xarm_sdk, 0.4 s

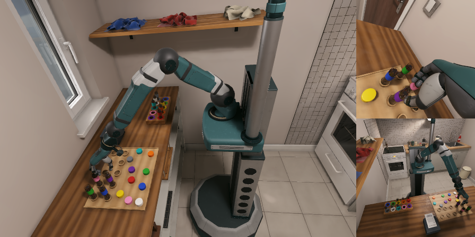R 609 311 137, 0 0 -100, 88 47 1, 38, tips 15 21 125, 21 73 126, 4 73 126. Base. Camera 118 817 870, 16 -76 -62, -99 -13 -10
arm.set_servo_cartesian([609.4, 310.6, 137.3, 179.7, -0.1, 118.0])
arm.set_gripper_position(334)
arm.move_thumb(14.8, 20.6, 124.6)
arm.move_index(21.3, 73.4, 125.7)
arm.move_middle(3.6, 73.4, 125.7)
base.move(0.0, 0.0, 0.0)

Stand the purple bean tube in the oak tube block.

arm.set_servo_cartesian([608.2, 311.1, 128.1, 179.7, 0.0, 118.0])
arm.set_gripper_position(333)
arm.move_thumb(14.9, 21.1, 124.7)
arm.move_middle(3.7, 72.9, 125.9)
